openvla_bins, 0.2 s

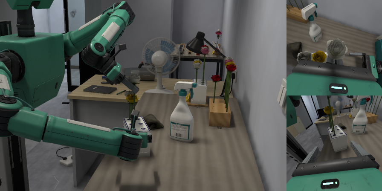R -41 144 1237, 1 -4 100, 100 0 -1, 110. L -30 -23 1315, 74 64 20, 1 29 -96, 5. Base. Camera 630, 1 -96 -29

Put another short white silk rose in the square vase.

128 128 128 128 128 128 255 127 136 130 128 128 128 15 128 128 128
